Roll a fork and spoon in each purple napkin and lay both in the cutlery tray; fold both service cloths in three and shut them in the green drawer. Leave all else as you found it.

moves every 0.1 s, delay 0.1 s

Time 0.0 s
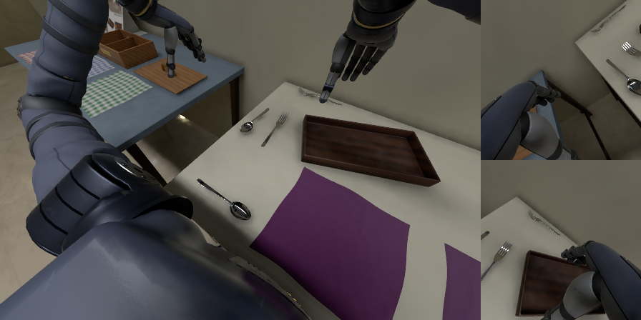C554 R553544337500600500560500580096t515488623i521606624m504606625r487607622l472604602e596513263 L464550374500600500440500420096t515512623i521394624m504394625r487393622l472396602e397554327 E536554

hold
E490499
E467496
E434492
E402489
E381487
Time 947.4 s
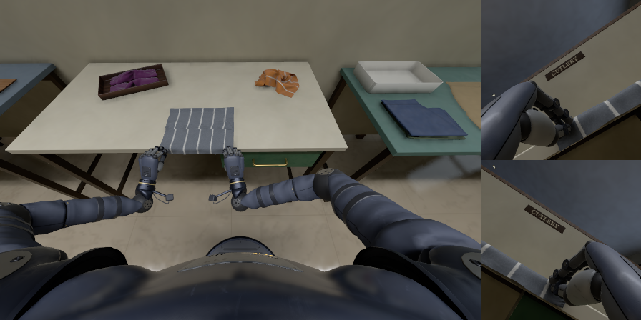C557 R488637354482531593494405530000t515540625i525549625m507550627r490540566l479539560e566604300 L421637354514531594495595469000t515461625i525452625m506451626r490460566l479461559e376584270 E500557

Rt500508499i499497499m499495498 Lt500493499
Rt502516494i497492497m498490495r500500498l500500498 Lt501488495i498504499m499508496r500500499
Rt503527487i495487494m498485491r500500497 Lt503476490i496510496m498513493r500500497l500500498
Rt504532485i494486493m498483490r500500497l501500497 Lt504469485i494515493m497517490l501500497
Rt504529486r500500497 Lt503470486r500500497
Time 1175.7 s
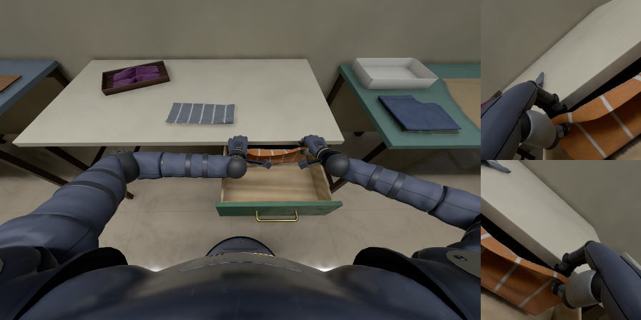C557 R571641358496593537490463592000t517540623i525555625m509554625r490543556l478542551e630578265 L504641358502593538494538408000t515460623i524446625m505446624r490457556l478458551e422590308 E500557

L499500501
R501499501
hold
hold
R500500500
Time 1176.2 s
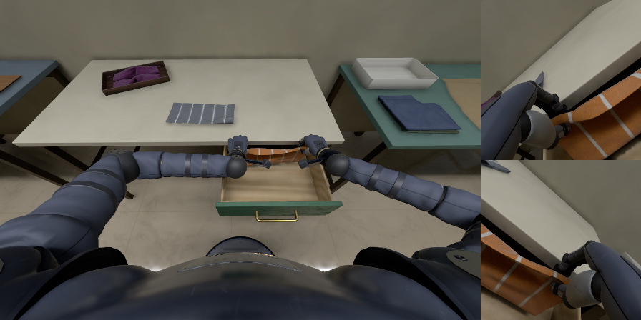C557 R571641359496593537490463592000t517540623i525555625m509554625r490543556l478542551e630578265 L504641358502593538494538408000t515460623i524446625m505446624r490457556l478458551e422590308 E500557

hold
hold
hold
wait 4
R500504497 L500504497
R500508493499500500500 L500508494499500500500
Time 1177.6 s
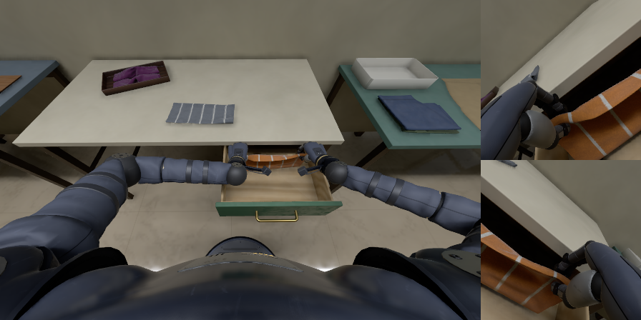C557 R571647353496594534490465593000t517540623i525555625m509554625r490543556l478542551e630580262 L504647352502594535494535407000t515460623i524446625m505446624r490457556l478458551e422593306 E500557

R501514484497500499500 L500514484497500500500
R500514483497500499500 L500514484497500500500
R500514484497500500500 L500514485497499500500e502506496
R500514485496500500500 L500514485496500501500e502505497
R500512486496500499500 L500513486496500501500e501505497
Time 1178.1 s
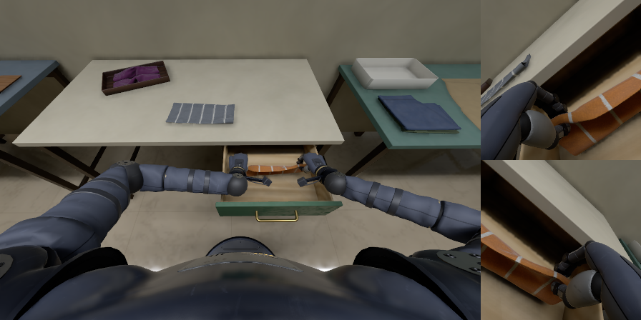C557 R571655344497596529490471595000t517540623i525555625m509554625r490543556l478542551e630581259 L505655344502596529494529405000t515460623i524446625m505446624r490457556l478458551e423597303 E500557

R500512486496500499500 L500512486496500500500
R500512487496500500500 L500511487496500500500
R500511488496500500500 L500511488496500500500
R501511488496500499500 L501511488496500500500
R501511489497500499500 L500511488497500500500
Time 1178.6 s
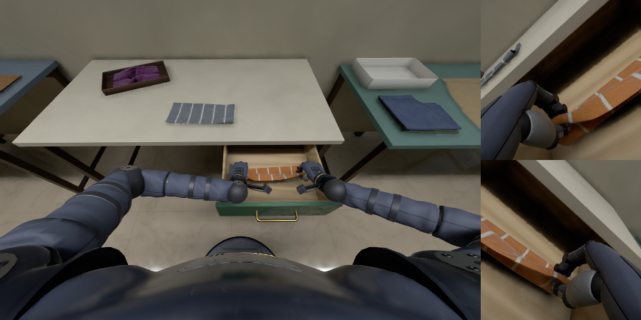C557 R571662336498598521490479597000t517540623i525555625m509554625r490543556l478542551e630581258 L505662336501598522494522403000t515460623i524446625m505446624r490457556l478458551e423600301 E500557

R500511489498500500500 L500511490498500500500
R500510490498500500500 L500511491498500501500
R500509491498500500500e500500501 L500509491498500501500
R500506495 L500505494498500500500
hold
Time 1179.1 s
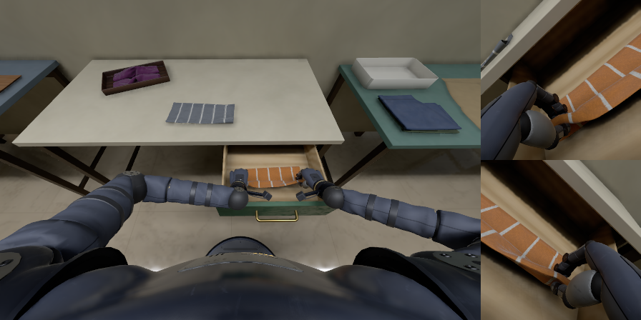C557 R571667331498598517490482598000t517540623i525555625m509554625r490543556l478542551e630582257 L505667331501598518494518402000t515461623i524446625m505446624r490457556l478458551e424603298 E500557

L500500500
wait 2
R500501499 L500501499
R500502498i496487495 L500502498
Rt501515493i497496498m497495496r500499502l500499501 L500502498t502485494i498504498m501502498r500501502l500501501
Rt499489500i500515501m497515500r500498506l501497503 Lt500510500i500485501m501484501r500503504l501502505
R500500499499500500500t499471502i501527501m499526501l501498507 Lt500529501i501476501m501472501r500502508l501502507
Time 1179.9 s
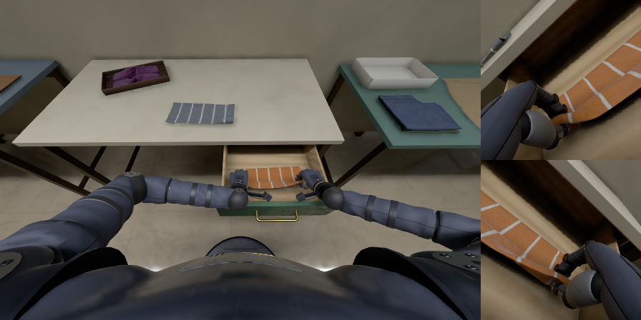C557 R571668330498598517490482598000t516540623i524555625m509554625r490542556l478541551e630583256 L505668330501599517494517402000t515460623i524445625m505445624r490457556l478459551e424604297 E500557

Rt499466502i500526501m499523502 Lt499533502i500478501m500475502r500501505l501501506
Rt499478500m499517500r500500502l500500504 Lt500522501i500483500m500485501
Rt500492499r500500502 Lt500507500m500495500r500500502l500500502
Rr500500502l500500502 L500499500499500500500
R500500500499500500500m500501500r500500502 Lr500500502e500497503
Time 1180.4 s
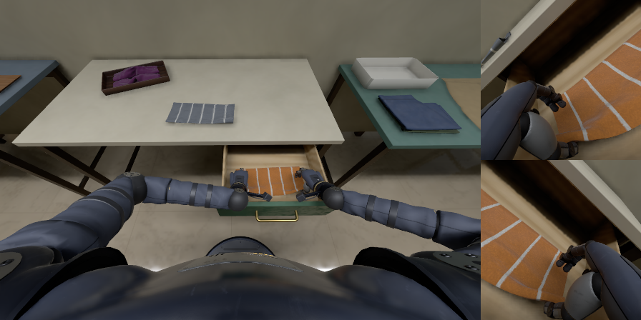C557 R571668330498599517490483598059t515509624i523584626m506583625r490541563l479539559e630582256 L505668330501599517494517402059t515491625i524417626m506416626r490459564l479461558e424604297 E500557

Rr500500502
R500499500 L500500499
Rr500500501
R500499499t500496500i500504499m500504500 L500499499499500500500t500505500i500496500m500495500
R500499499499500499500t500494500i500506499m500506500 Lt500506500i500494500m500494500
